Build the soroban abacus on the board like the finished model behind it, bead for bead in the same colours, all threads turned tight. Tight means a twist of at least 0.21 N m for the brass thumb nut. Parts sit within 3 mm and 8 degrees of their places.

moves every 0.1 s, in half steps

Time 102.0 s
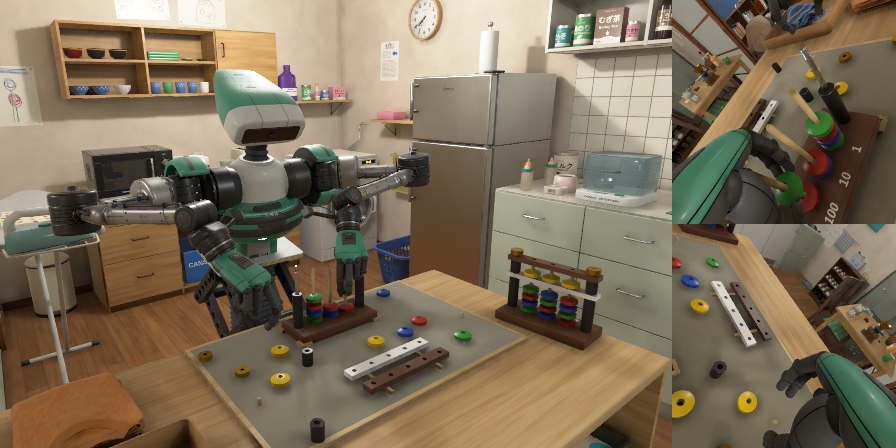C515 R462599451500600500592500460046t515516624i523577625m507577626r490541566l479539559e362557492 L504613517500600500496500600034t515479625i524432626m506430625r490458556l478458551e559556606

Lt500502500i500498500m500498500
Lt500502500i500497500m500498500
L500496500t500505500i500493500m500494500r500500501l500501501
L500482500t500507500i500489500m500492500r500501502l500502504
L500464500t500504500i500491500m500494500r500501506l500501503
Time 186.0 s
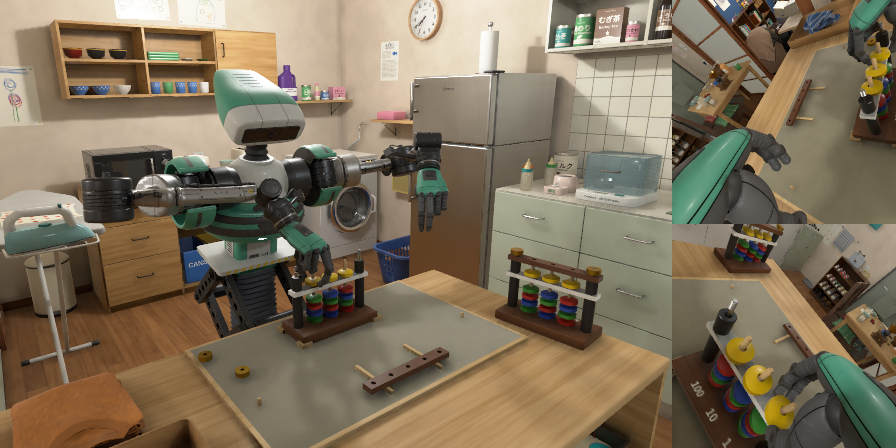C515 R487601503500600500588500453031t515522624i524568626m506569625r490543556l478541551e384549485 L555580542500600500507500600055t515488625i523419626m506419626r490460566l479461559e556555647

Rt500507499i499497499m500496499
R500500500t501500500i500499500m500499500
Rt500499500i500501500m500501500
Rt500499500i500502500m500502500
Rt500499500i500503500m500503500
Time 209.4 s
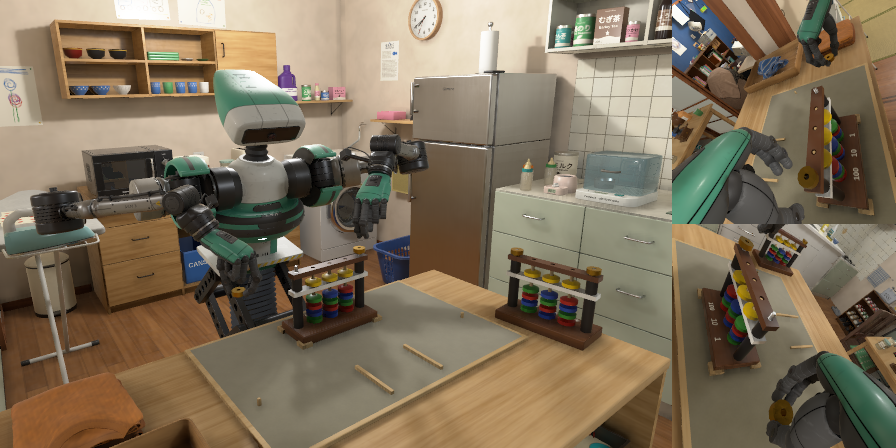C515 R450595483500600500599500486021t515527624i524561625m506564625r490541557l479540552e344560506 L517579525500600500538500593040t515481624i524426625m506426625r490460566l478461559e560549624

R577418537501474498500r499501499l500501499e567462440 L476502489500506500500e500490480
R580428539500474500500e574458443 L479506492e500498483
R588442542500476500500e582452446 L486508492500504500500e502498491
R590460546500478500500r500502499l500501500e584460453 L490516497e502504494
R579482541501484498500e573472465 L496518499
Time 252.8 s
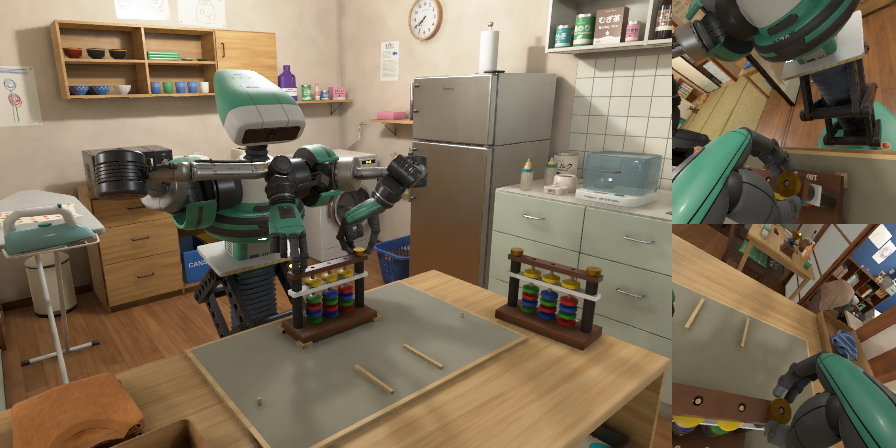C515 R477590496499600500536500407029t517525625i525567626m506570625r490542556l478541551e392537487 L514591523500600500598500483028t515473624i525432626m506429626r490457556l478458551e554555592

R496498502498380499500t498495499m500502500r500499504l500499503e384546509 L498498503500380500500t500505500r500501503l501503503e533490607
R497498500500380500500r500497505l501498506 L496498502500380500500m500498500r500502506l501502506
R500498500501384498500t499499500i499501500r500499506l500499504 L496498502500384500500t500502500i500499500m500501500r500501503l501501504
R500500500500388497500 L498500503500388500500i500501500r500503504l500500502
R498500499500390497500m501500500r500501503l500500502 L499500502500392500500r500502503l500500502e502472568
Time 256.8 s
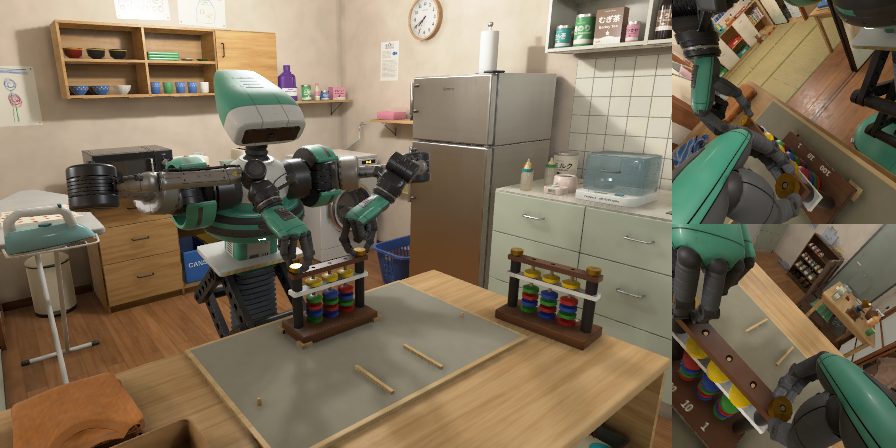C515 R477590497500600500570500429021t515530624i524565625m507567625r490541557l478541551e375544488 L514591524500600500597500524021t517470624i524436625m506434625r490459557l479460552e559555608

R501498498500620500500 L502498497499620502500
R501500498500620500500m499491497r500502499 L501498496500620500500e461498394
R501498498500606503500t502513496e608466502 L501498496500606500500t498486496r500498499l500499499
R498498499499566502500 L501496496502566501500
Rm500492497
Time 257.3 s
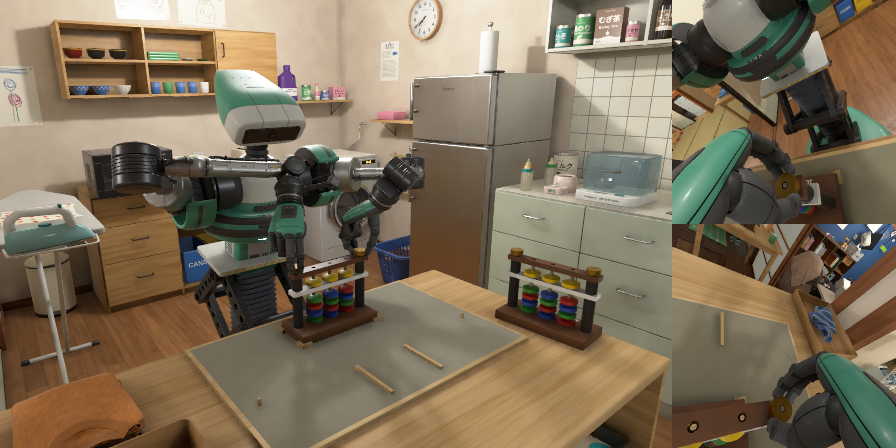C515 R478590496500600499498499400021t516529624i524564625m506566625r490543556l478541551e400534488 L515591523499600500585501447021t516470624i524436625m506433625r490457556l478459551e551555586

R497498500500504500500t501510497i498494498m500494498 L497498500501506498500
Rt500512497i498493498m500494498
Rt500514496i498492498m500493498
Rt501515496
R497498500500498500500t500507498i500496499m500497499 L500498497500496500500t500493499i499504499m500504499
R497498500503494500500t501500500i500501500m500500499 L498498496500494500500t500501500i500499500m500500501
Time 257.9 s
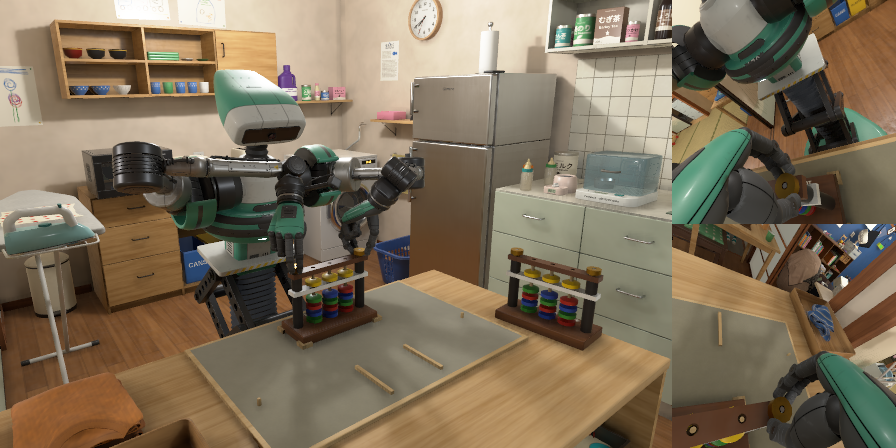C515 R478590496500600499498499400021t516529624i524564625m506566625r490543556l478541551e400534488 L514591523500600500585500447021t516470624i524436625m506433625r490457556l478458551e551555586

R498498499503488500500t500499500m500501500 L498498496500490500500m500499500
R500500500500482500500t500498500i499502500m500502500 L497498498500482500500t500502500i500499500m500499500
R499500502500460500500t500498500i500502500m500502500 L497498500501454498500t500502500i500499500m500498499
R499500502500430500500t500497500i500504500m500504500e430518498 L499498502501418498500t500503500i500497500m500497500e531496570
R497498500500404500500t499495500i500505500r500499502l500499501 L499498502501390498500t499505500i499495499m500496499r500501502l500501501
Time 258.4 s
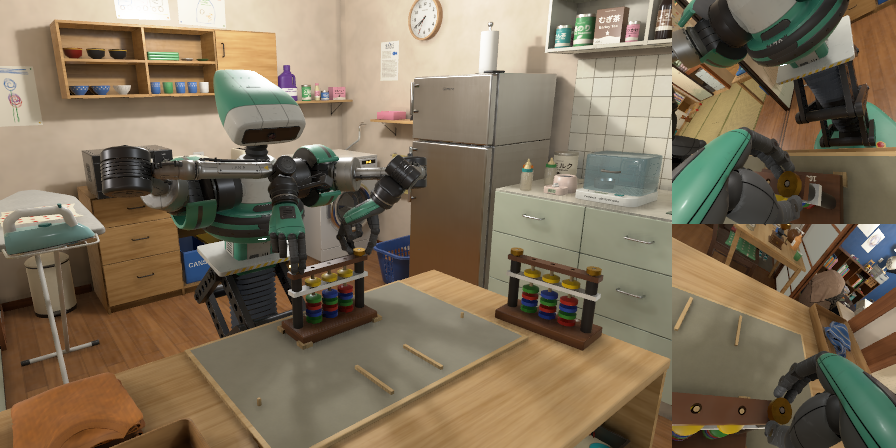C515 R478590496499600500518500402027t517526624i523567626m506569625r490543556l478541551e392536487 L514591523500600501594500467027t516473624i524432626m507431626r490457556l478458551e554555592

R496498502498388499500t498495500r500498506l500498505 L498498503500380500500i499495499r500502506l501502505
R496500502500382497500t499497500m500501500r500498504l500499504e395552512 L498500503500380500500m500499499r500501505l500501504e525488608
R497500500500382497500t499500500r500498507l501499506 L498500503498382499500t499502500i500499500r500501503l500501503
R498498499500386497500 L498498503498386499500m500501500r500502504l501502503
R498500499501390498500r500499505l501499504 L496498502497390500500i500501500l501502503
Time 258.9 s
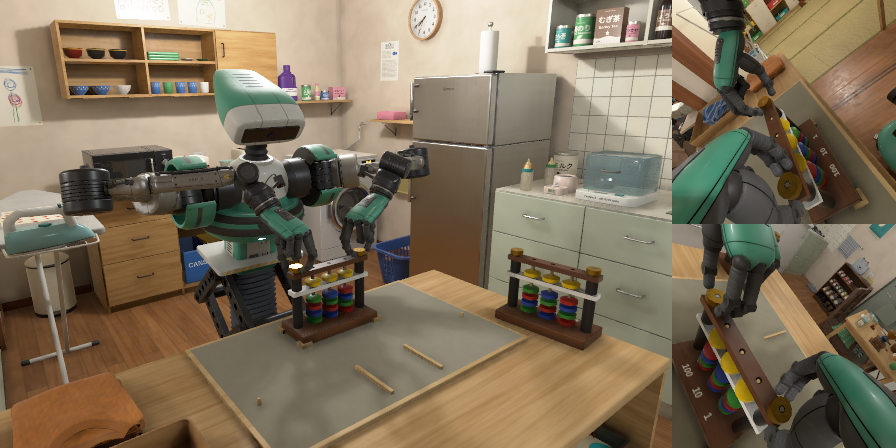C515 R477590497499600500594501466035t515521624i523572626m507571625r490540563l479539557e371547489 L514591523501600501573498569036t515478624i523427625m507428625r490459561l478461556e560552616

R500498497501392498500r500500502l500500502 L497498500499392502500e498468543
R501500498501394498500 L497500500499394502500r500500502
R501500498501394498500r500500501l500500501 L498500499500394500500l500499501
R500500497501392498500 L500500497500390500500
R500498497501388498500 L500500497500386500500r500499501l500499501e483452438
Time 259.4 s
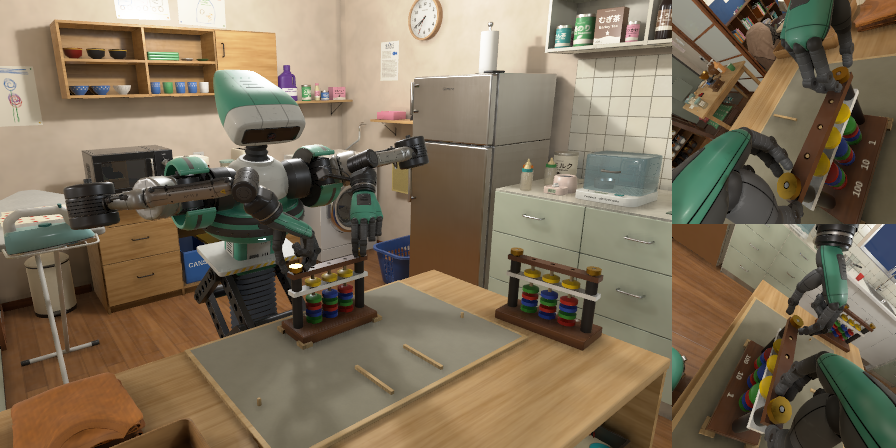C515 R477590497499600500584501555035t515522624i523572626m507571625r490540566l478539560e376553486 L513591524500600501490499600035t515478624i523428625m507428625r490460565l479461558e558544619

R501500498500384500500 L500500497500382500500
R500500500500380500500 L500498497501380498500l500500501
R500500500500384500500e604502490 L500498497501378498500e454450387
R500500500500394500500e596490498 L497500498501382498500
R500500500500428500500 L497498500502416497500
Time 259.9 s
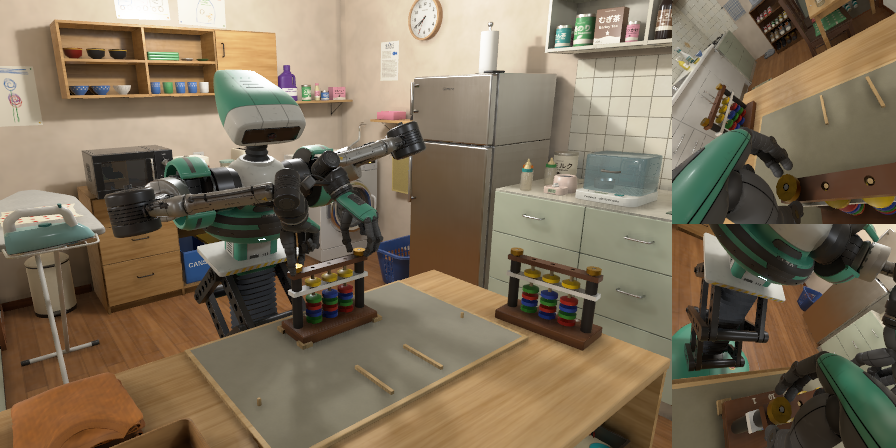C515 R477590496500600501510499599035t515522624i523572626m507571625r490540566l479539560e399554483 L513591523499600499415500553035t515478624i523428625m507428625r490460566l478461559e550532596

R500500500499466502500 L496500502504460498500
L499500502503490500500
hold
hold
R500500500498502499500t500505500i500495500m500496500 L500500500500502500500t500496500i500503500m500504500
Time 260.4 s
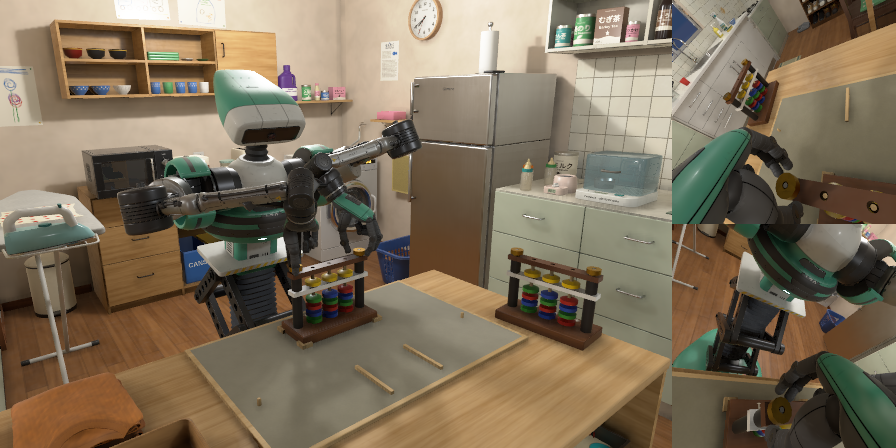C515 R477590496499600500487500599035t515522624i523572626m507571625r490540566l479539560e404554483 L513591523500600500404500528035t515478624i523428625m507429625r490460566l478461560e547532591

R500500500498504499500m500495500 L500500500500506500500i500504500
R500498500498506499500t500505500i500495500 L502500501500508500500t500496500m500504500
R499498502500506500500t500505500i500494500m500495500 L500498503500510500500t500496500i500504500m500504500
R499498502500508500500t500505500i500494500m500495500 L499498502500512500500i500503500m500504500
R500500500500512500500t500501500i500499500m500499500 L500498500500522500500t500497500i500503500m500499500
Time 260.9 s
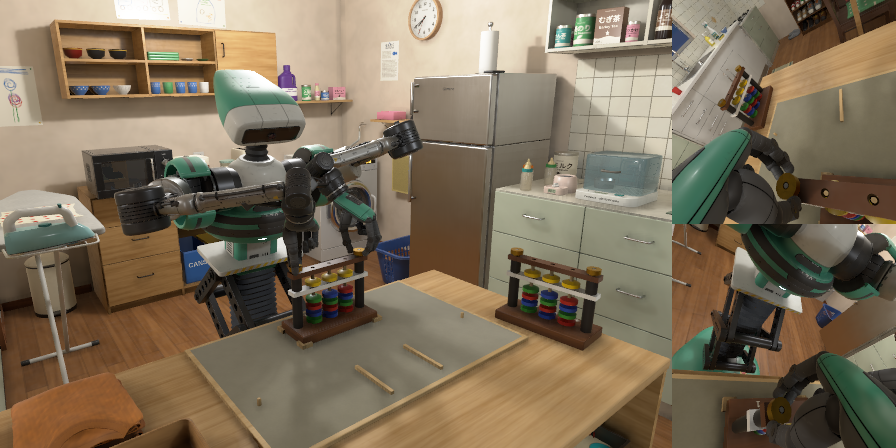C515 R477590497500600500492500600024t515527625i524565626m507566626r490540566l479539560e402554483 L513591523500600500407500536025t515473624i523434625m507433625r490460566l478461560e548532593

R498500499500520500500t501508498i500497499m500497499r500500499l500500499 L500500500500552500500t500496500i500504500
R498500499500532500500t501514496i499494498m499494497r500500497l501500497 L500500503500584500500t500501500m500499500e536522576
R500500500500550500500t502518494i499492497m499491496 L502500504500608500500i500504500
R502500501500564500500t502516495r500500497e440492503 L502500504500618500500t499496499i500501500m500502500
R502498501500570500500t502516495i499491497m500489496r500500497l501501497 L502500504499620502500t499487497i499503499m500505498r500500498l501499498
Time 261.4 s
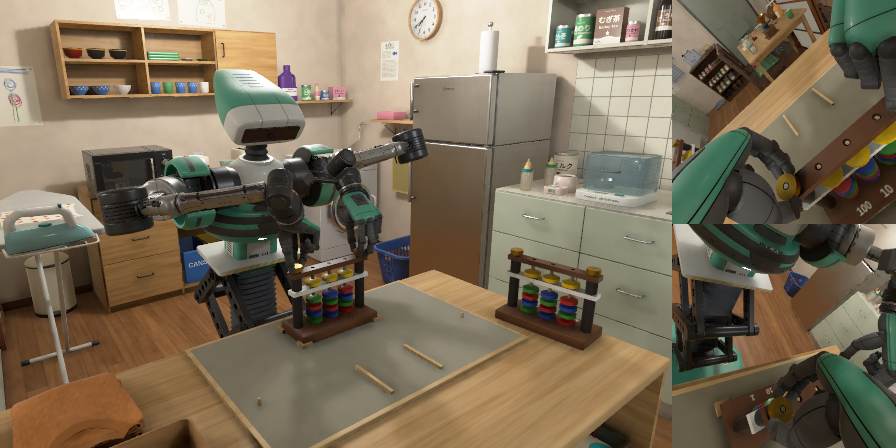C515 R477590496500600500530501595021t515529624i524564625m506566625r490540563l479539557e394554483 L513591523501600501460499592025t516473624i524435626m507432625r490460566l478461560e556539611

R502498501500570500500r500500497 L502498504499618502500t500481495i499507498m499508497r500500497
R502498501501568498500t501511498i499494499m500492498r500500497 L503498502499612502500i499508497l501499497
R500498500501564498500t501512497r500500497l500500498 L502498501499608502500i499510497r500500497e509532524
R500498500501564498500l500500498e445490514 L503498500499608502500m500508497r500500497l500500498
R500500500500564500500r500501497l500500498 L504498498499610502500l500500498e507544470
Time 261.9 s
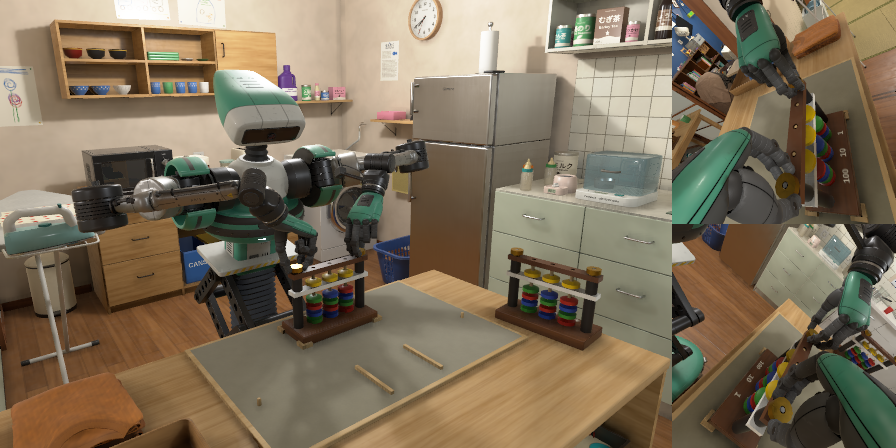C515 R477590497500600500574500568021t515529624i524563625m507566626r491540559l479540553e379553485 L513591524501600501543499590022t516471624i524435625m506433625r490460562l479460556e559548621

R500498500500566500500 L504498498499612502500r500500497l500500498
R499500502500570500500t503513496l500501499 L502500497500618503500
R500498500500566500500t503514496i499494498m499491496r499501499l500501499 L502496497500618503500m500507498r500500497l500499498e488516409
R500500500500554500500t504515496 L501498496500614503500
R500500500500536500500i498493498m499490496r499501499l500501499 L501498496500592503500
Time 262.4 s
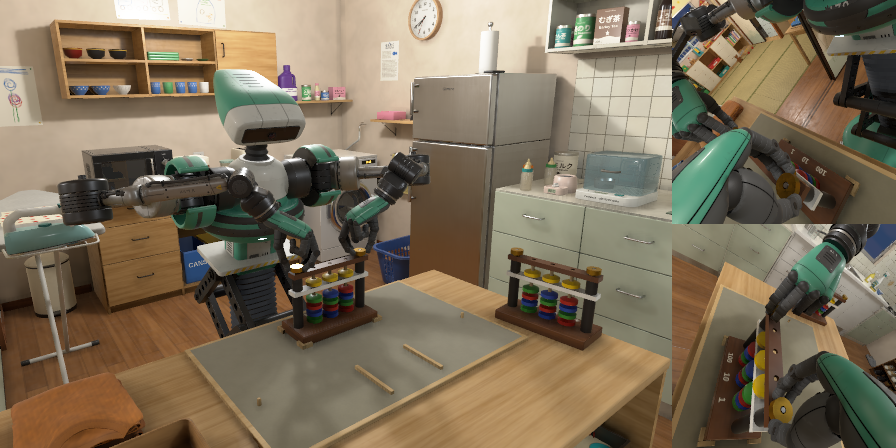C515 R477590497500600500599500517021t514529624i524563625m506566625r490541557l479541552e370551489 L514591523500600500600500507022t517471624i524435625m506433625r490460558l479459553e558556603

Rr500501499 L500498497502552501500t499483495r499499498l500499498
Rt504516495r500502499 L498498499500518500500
Rt505517495i499492498m500490496
Lt498483495r500498499
L500500500
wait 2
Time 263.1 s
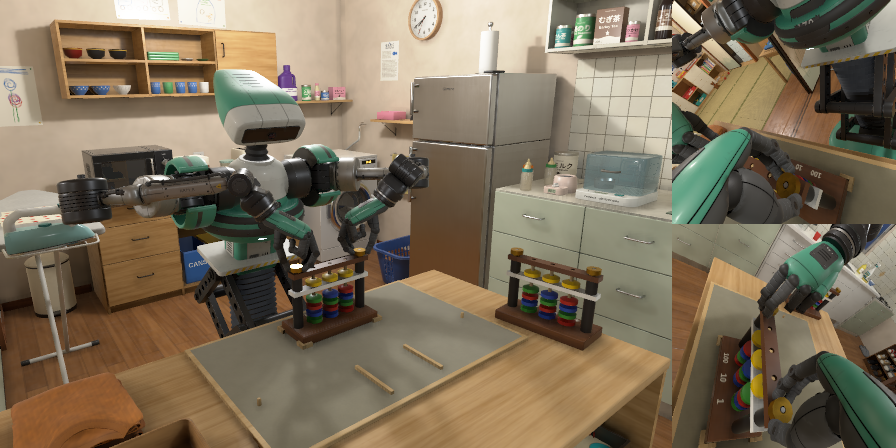C515 R477590497500600500599500513020t514529624i524563626m507566625r490543556l478542551e370550489 L514591523500600500600500493022t517471624i524435625m506433625r490457556l478458551e556557597

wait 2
L500498497500498500500t498487496i499507498m500505498
L498498496500494500500t499496499i500502499m500502499
L498498496500486500500t500501500i500499500m500499500
L498498499500476500500t500501500i500499500m500499500
L498498499500446500500t500501500i500498500m500498500
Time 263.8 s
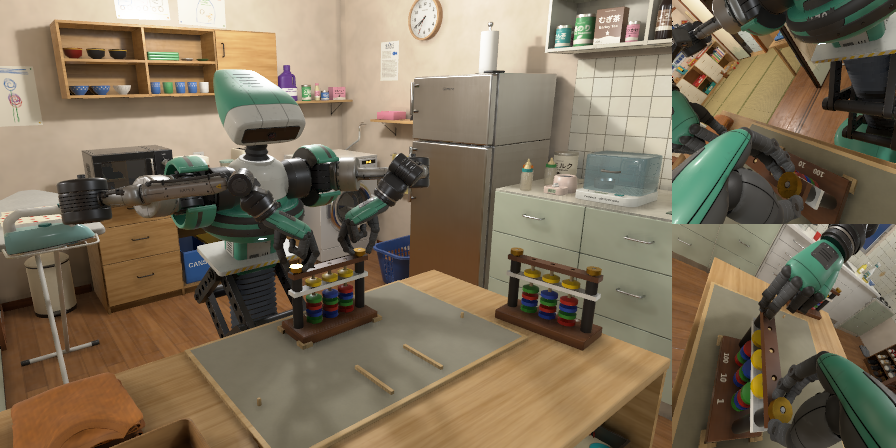C515 R477590497500600500599500513020t515529624i524563626m507566625r490543556l478542551e370550489 L514591523500600500600500505026t517473625i524433625m506432625r490457556l478458551e557557599

L497498500500414500500t499502500i500498500m500497500e519490576
L498498503500390500500t499505500i500495500m500495500r500501501l500501501
L498500503500382500500t499505500m500497500r500503503l500500503
Rt505517495i498492497 L496498502500382500500t499503500i499497500r500502506l500501503e504476575
L496500502500386500500t499501500r500501504l501503504
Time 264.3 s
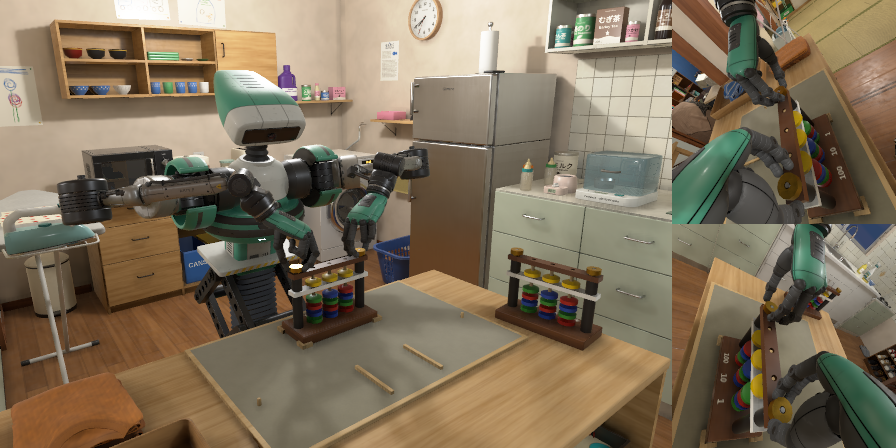C515 R477590497500600500599500513020t515529624i524563625m507566625r490543556l478542551e370551489 L513591523500600501555499584035t516478625i524428625m506428625r490460560l478459554e560553618

L497498500500390500500t499500500r500500503l501502505
L498500499500394500500r500500502l500500503e494464501
L498500496500390500500t499500500r500500502l500499503
L498500496498384499500r500500502l500500502
L498500496500380500500r500500502
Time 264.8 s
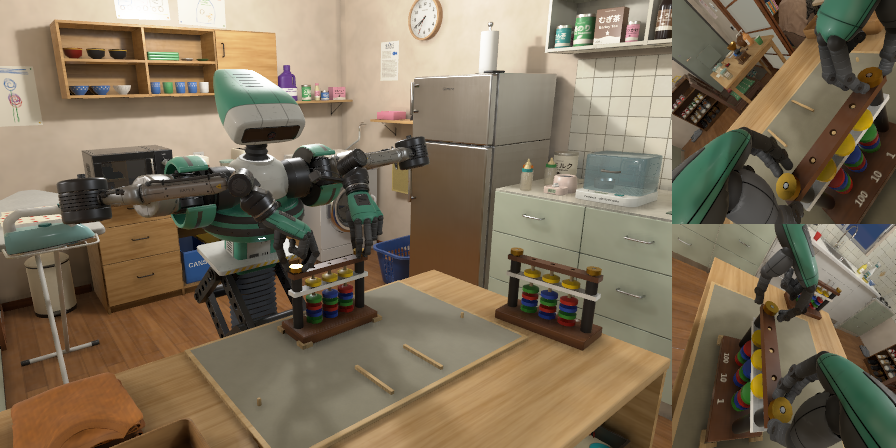C515 R477590497500600500599500513020t515529624i524563625m507566625r490543556l478542551e370550489 L513591523500600500464500593036t515478625i523428625m506428625r490460564l478461559e558545616

L500500497500378500500r500500502e470456396
L500500497501380498500r500500502
L498500496501384498500e446452391
L497500498503410500500e449452420
L498498499504452498500
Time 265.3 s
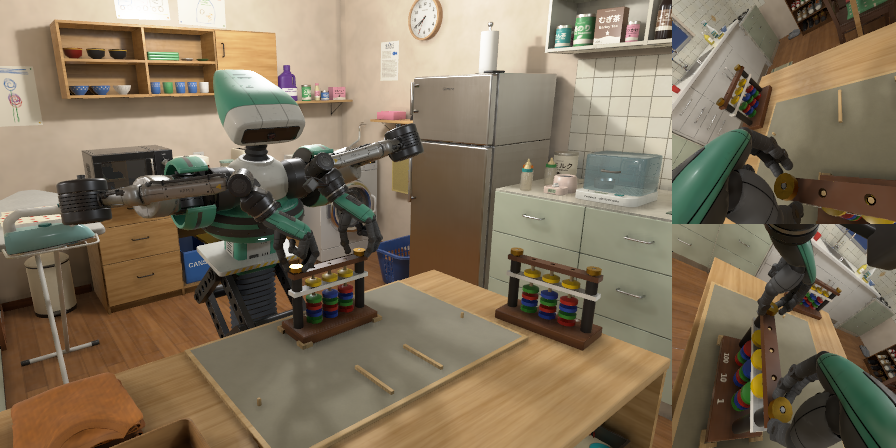C515 R477590497500600500599500513020t515529624i524563625m507566625r490543556l478542551e370551489 L513591522499600499405500530036t515478625i523428625m506428625r490460566l478461559e549534593

R500498500
hold
L500500503500500500500
L500500500
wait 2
Rt506518495m499490496
L500500503t500494500i500505500m500504500
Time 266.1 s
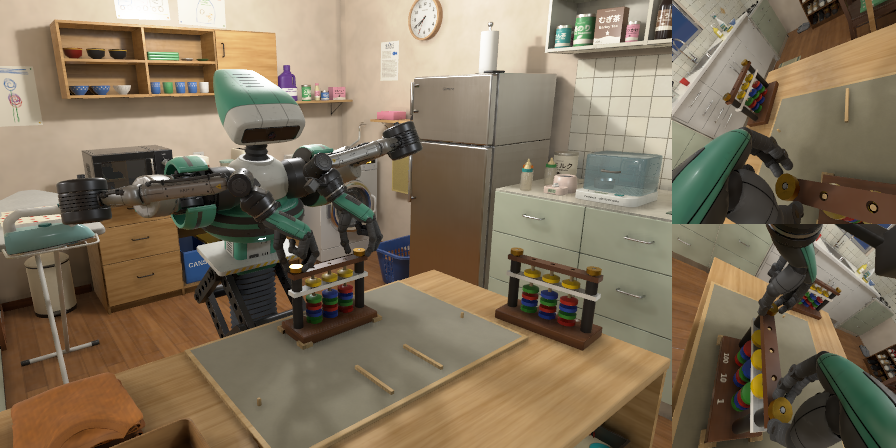C515 R477590497500600500599500513020t515529624i524563625m507566625r490543556l478542551e370550489 L513591523500600500404500528036t515478625i523428625m506428625r490460566l478461559e548533591

hold
L502500504500502500500i500505500m500504500
L500500503t500495500i500505500m500504500
L499500502500504500500t500495500i500505500m500505500
L499500502500504500500t500499500i500501500m501500500
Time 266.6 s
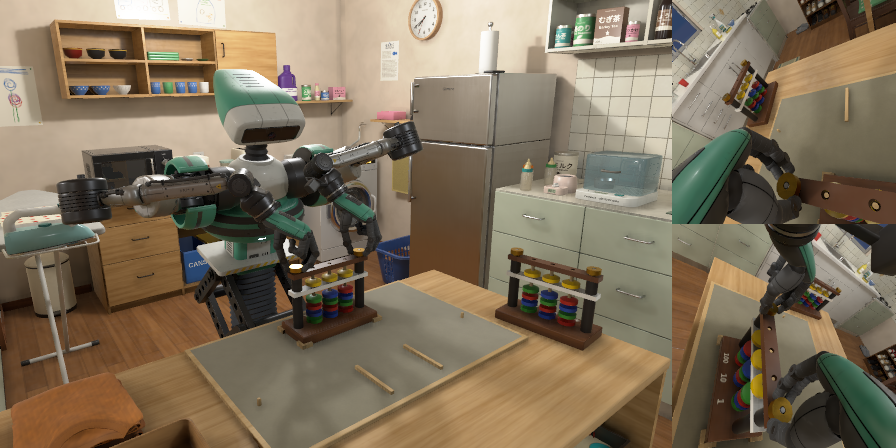C515 R477590497500600500599500513020t516529624i524563625m507566625r490543556l478542551e370550489 L513591523500600500404500530024t515472625i524434626m506433626r490460566l478461559e548533592

L499500502500506500500t501488496i499506498m500505498r500500499l501500499
L500500500500508500500t502476491i498512496m499511495r500500497l501500497
L500500500500522500500t503467486i498517494m499517493
L502500501500544500500t503469487m499516493r500500497
L503500502500564500500t503469486i498516494m500516493r500500497l501500498e528512560
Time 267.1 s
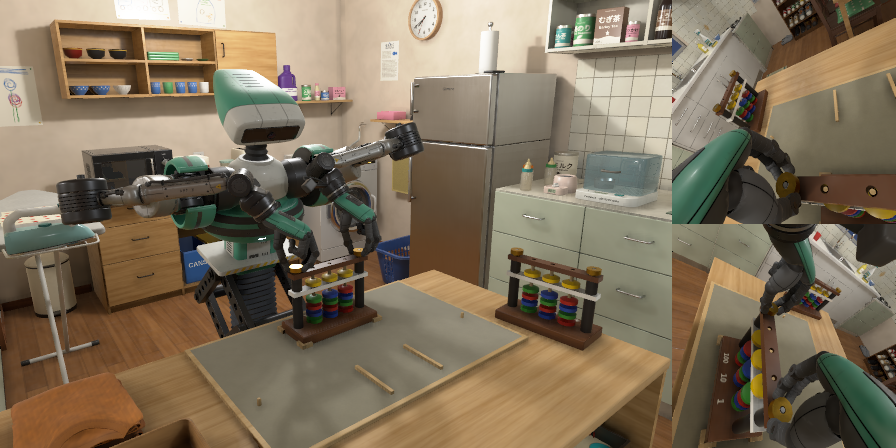C515 R477590497500600500599500513020t516529624i524563625m507566625r490543556l478542551e370550489 L513591523500600500411500545020t517469624i524436625m506434625r490460563l479461557e550534596

L503500502499570502500t501469487l501499498
L503498500500562500500m500515494r500500497l501499498
L503498500500548500500m499514494r500500497l500500498
L503500500500536500500
L503500500499532502500t498468486r500499497l500500498
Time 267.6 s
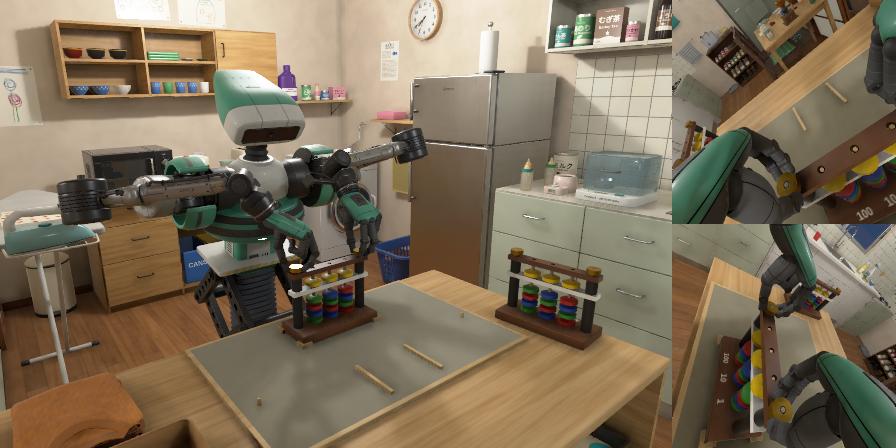C515 R477590497500600500599500513020t516529624i524563625m506566625r490543556l478542551e370551489 L513591523500600500441500581019t520470624i524436625m506436624r490460559l479460554e556539608

L503500500499530502500
Rt504517495 L503500500498530499500
L503500500498530499500t496468486m500513495r499499499l500499499e504506525
L503498500500530500500
L503498500500530500500
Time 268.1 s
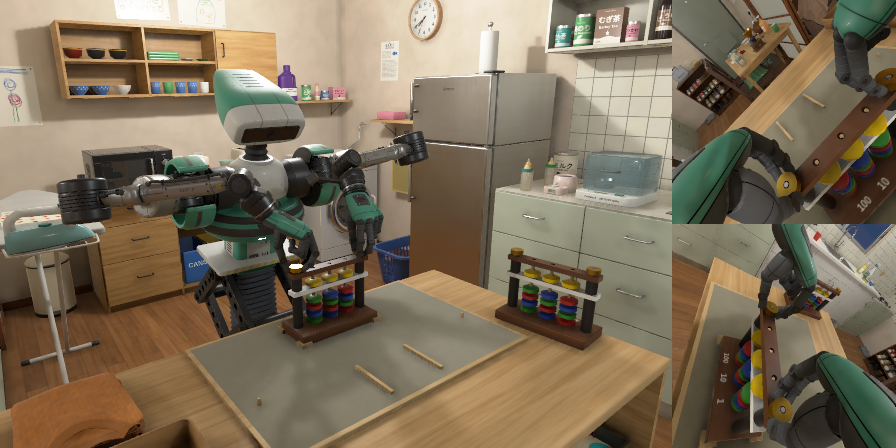C515 R477590497500600500599500513020t516529624i524563625m506566625r490543556l478542551e370550489 L513591523500600500464500593019t519469624i524436625m505435625r490459557l479459552e557541615

L503500500500530500500t495469486r500498499l500499499
L503500500500532500500
L503500500499532502500
L503500500499526502500t493469486
L503500500500518500500
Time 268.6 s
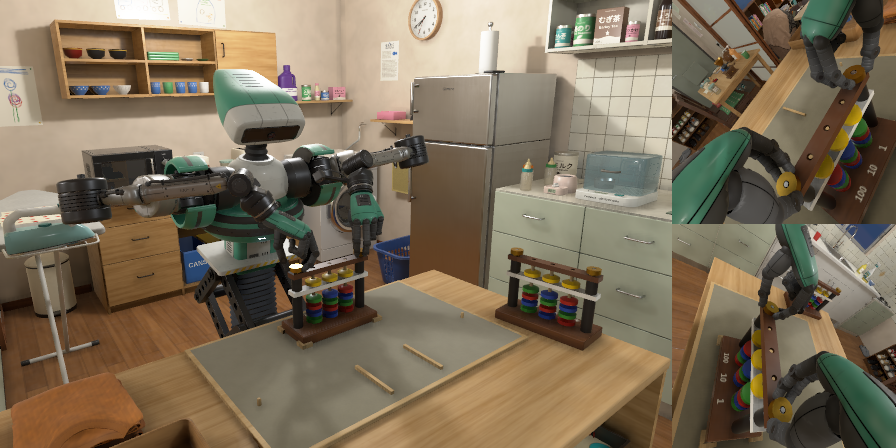C515 R477590497500600500599500513020t516529624i524563625m506566625r490543556l478542551e370550489 L513591523500600499488501599019t520469624i524435625m505436625r490457556l478458551e559545620

L501500498500514500500
L501500498500512500500
L501500498502512501500t492470487
L501500498502510501500
L503500500500510500500t491470487
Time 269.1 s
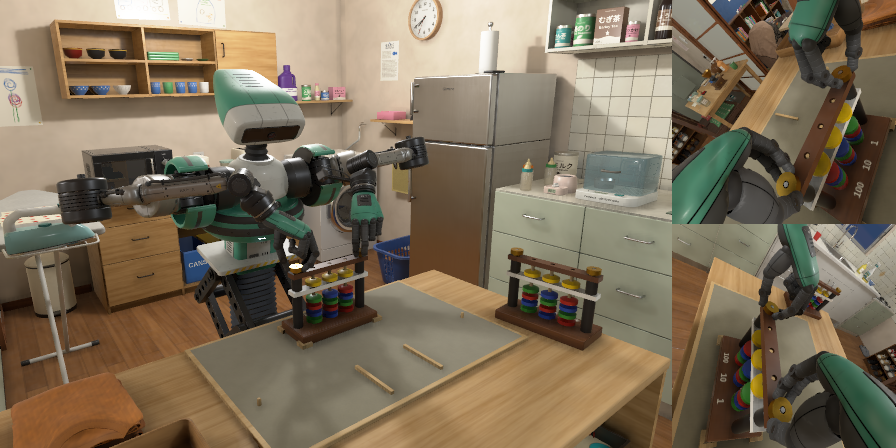C515 R477590497500600500599500513020t516529624i524563625m506566625r490543556l478542551e370550489 L513591523500600500498500600019t520469624i524435625m505436625r490457556l478458551e559546621

L503500500500510500500
L501500498500512500500t490470486
Rt503517495 L501500498500512500500
L503500500500512500500
L503500500502510501500t489470486
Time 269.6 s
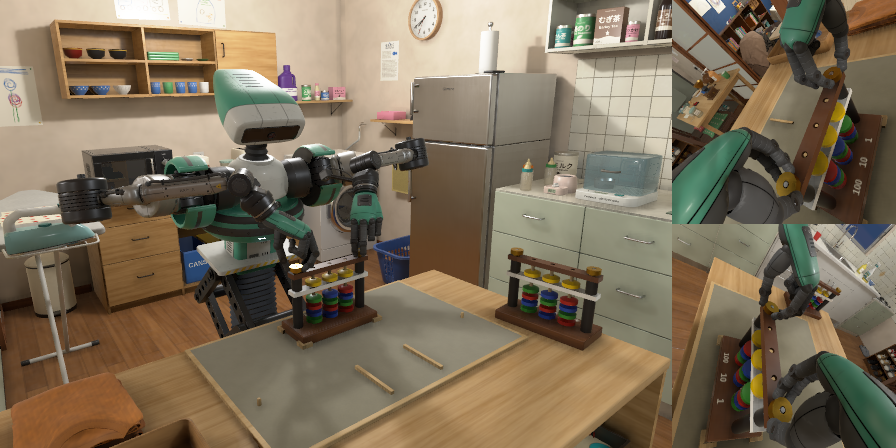C515 R477590497500600500599500513020t516529624i524563625m506566625r490543556l478542551e370550489 L513591523500600499507501600019t519469624i524435625m505436625r490457556l478458551e559547622

L501500498502508501500
L500500500500500500500
Lt488470486m501514494
hold
hold
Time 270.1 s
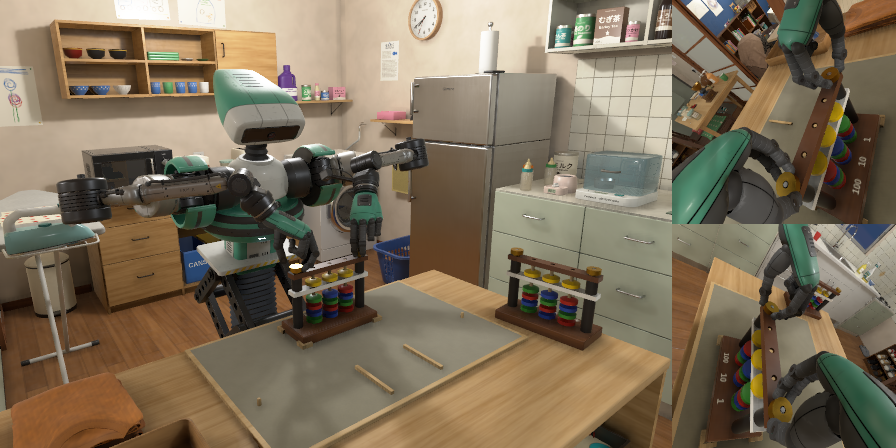C515 R477590497500600500599500513020t516529624i524563625m506566625r490543556l478542551e370550489 L513591524500600499508501600019t518469624i524435625m505435625r490457556l478458551e559547622

hold
Rt502516495i499493498 Lt491471487i498515495m500514494
Rt501508498i499496499m500495498 L501498498502502501500t495486496i499507498m500507498
Rt500499500i500501500m500500501 Lt500501500i500499500m500501500
Rm500501500 L501498498502504501500m500499500
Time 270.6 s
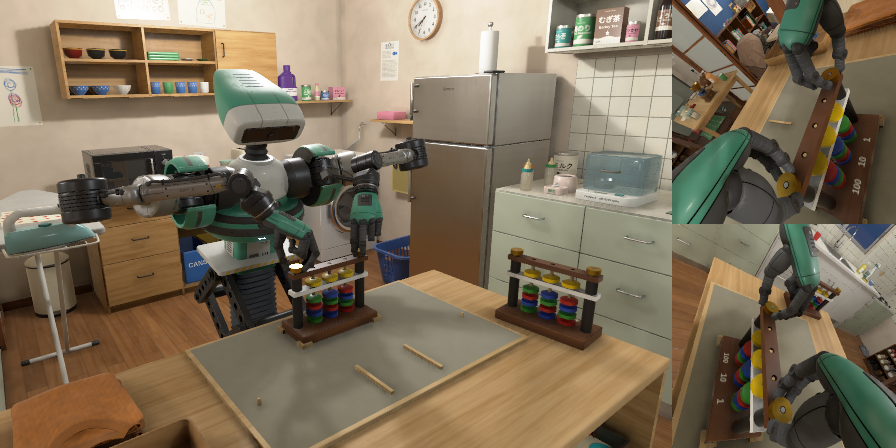C515 R477590497500600500599500513023t515528624i524564625m507567626r490543556l478542551e370550489 L513591523500600500509500600022t520471624i524434625m505435625r490457556l478458551e559547621

Rt500499500i500502500m500502500 L500498500502510501500t499501500i500498500m500498500
Rt500499500i500502500m500502499 L502500501502538501500t498501500i500498500m500497500
R500500500500502500500t500497500i500503500m500503500 L502500501500566500500t498502500i500497500m500496500
Rt500494500i500506500m500504500r500499502l500499501 L502500501499556502500t497507500i500494500m500494500r500501502l500501501
Rt500495500r500498506l501498505 L500498500t496507500m501497500r500502506l501502506
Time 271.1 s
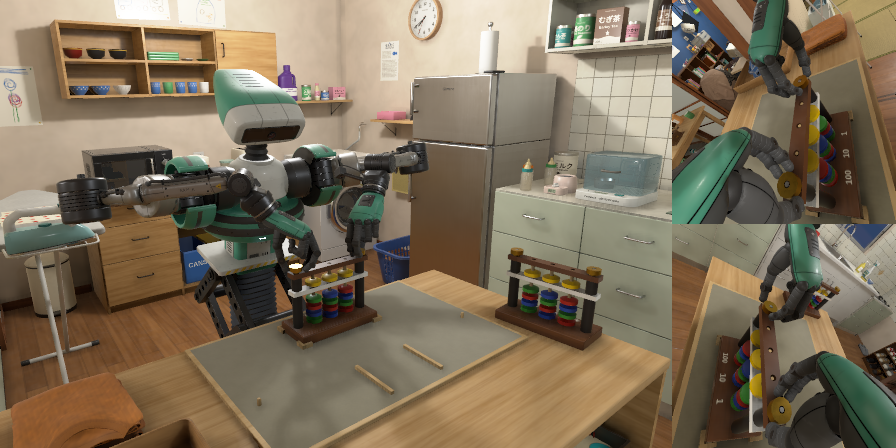C515 R477590497500600500599500512030t515524625i524568625m507570625r490543556l478542551e370550489 L514591524500600500540500592029t518474624i524431625m505430625r490457556l478459551e560550622

Rr500498504l500499504 Lt497505500i500497500r500501505l500501504
Rr500497504l500499503 Lt498501500m501500500r500501503l500501503
Rr500498504l501498503 Li500501500r500502504l501502503
Rt500506500i500495500m500495500r500500505l501499505 Lt500494500i500504500m500505500r500501505l501501505
R500498497r500501504 Li500504500
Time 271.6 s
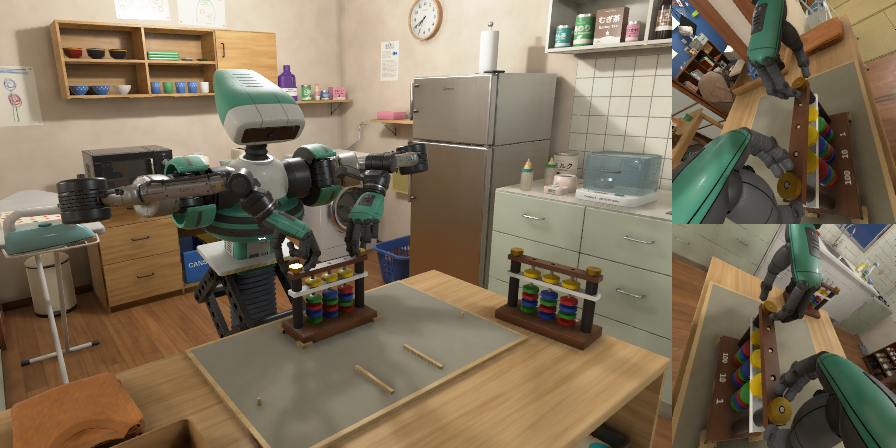C515 R477590497500600500599500512031t515524625i524570626m507570625r490540565l479539558e370550489 L513591524499600500542500591031t515476624i524430625m506431625r490460565l479462559e560550622

R500498497501502498500i500495500m500495500 Lt500495500i500504500m500505500l500499502
Rt500505500i500494500m500495500 Lt500496500i500504500m500503500
R499500502500504500500t499500500i500495500m500495500 Lt500494499i499502500m500503499l500500499
Rt499501500i500499500m500499500 Lt501486496i499506498m500507497r500500497l500500497
R500500500500506500500t501513496i499494498m499494497r500500499l500500499 Lt501491497i499503499m500505498l501500497
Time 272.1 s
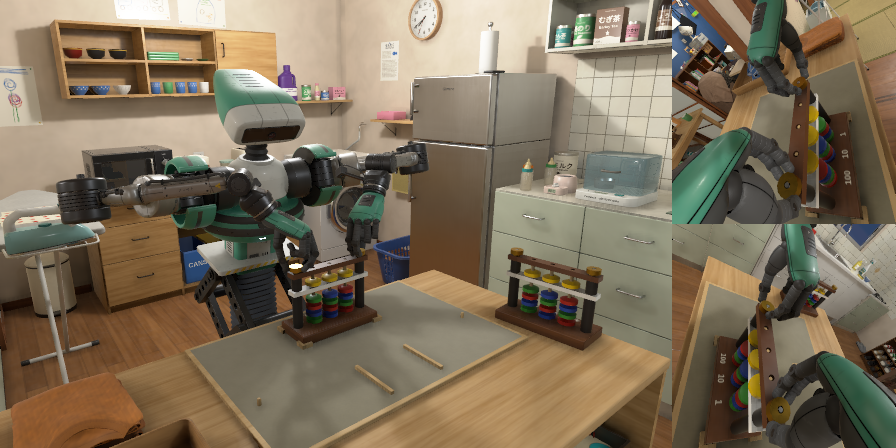C515 R477590497500600500600500509024t515526625i524565626m507566626r490540566l479539560e369550489 L514591524499600500541500591023t515471624i524433625m506433625r490460564l478461558e560550621

R498500499500508500500t503527491i498489496m499488495r500500497l500500497 Lt501491497i500504499m500505498r500500497
R498500499500514500500t504535486i497484494m499484493l501500497 L500500500t501491497i499504499m500506498r500500497l501499497
R500500500500522500500t504533486r500500497 L500502500t501489497i499505499
R500500500500528500500t504533486i497483494m499483492r500500497l501501497 Lt501487496i499507498m499508497r500500497
R500500497500530500500 Lt501486496r500500497l500500498
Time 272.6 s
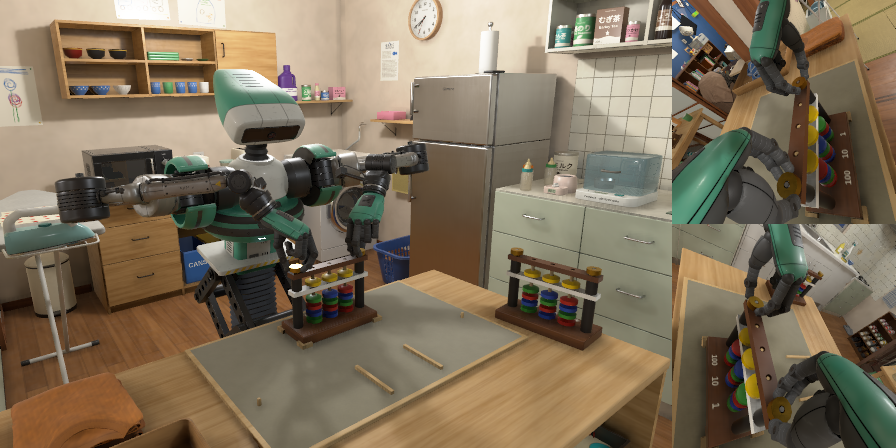C515 R477590497500600500600500493020t513530624i524564625m506566625r490540562l479540556e369550490 L514591524499600500541500591022t515471623i524433625m506434625r490460560l479460554e560550622

R500500497500532500500r500500497 Lt501485496m500509497l500500498
R500500497500532500500t506532486r500500497l500500498 Li499507498r500499497l500500498
R500500497500532500500 L500500500501500498500t501487497m500508498l500499498
R500500497500530500500t508532486m500482492r500501497l500500498 Lt501486496
R500500497499530502500e510482500 Lt501485496i499508498m499509497r499499499
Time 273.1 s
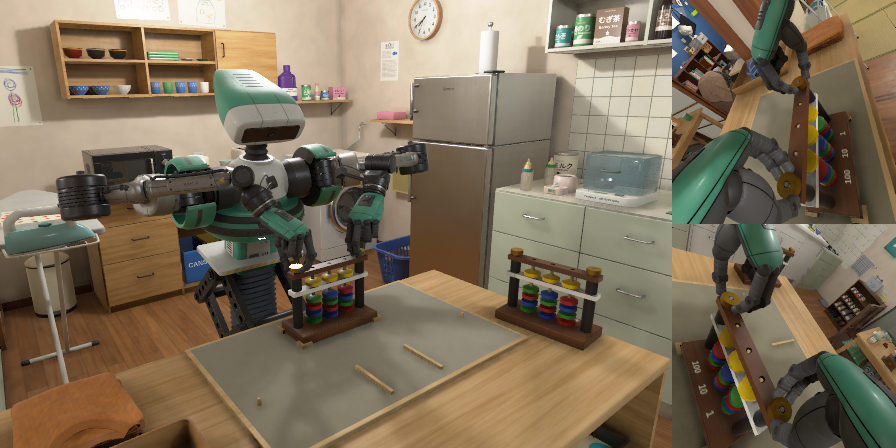C515 R477590497501600500595499468020t512530624i524563625m506566625r490541558l479540553e369549490 L514591524500600501541500591022t515471624i524434625m506434625r490459557l478459551e560550621

R500500497500532503500 Lt501484495l500499499
R500498497502532501500r499501499l500501499 Lr499499499
R500500497500532500500 Lt501486496r500498499
R498500496500532500500t510533486i497485495r500501499
R497498498499532502500 Lt500490497i499506499m501506498
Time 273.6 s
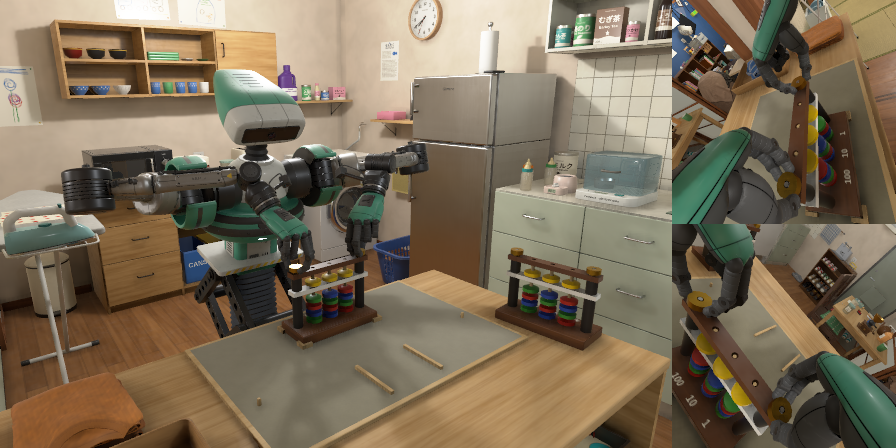C515 R477590497501600500584500446020t511529624i524563625m507566625r490542557l478541552e373545489 L514591524500600501542500591022t515470624i524434625m505434625r490457556l478458551e560550621

R498498496499528502500 Lt500492498i499504499m501505498
R500500497500520500500 Lt500491498i499505499m500506498
R497500498500514500500t512533486r499501499l500501499 Lt500489498i499506499
R497500498500512500500 Lt501488496i499507498m500508497
R498498496500512503500
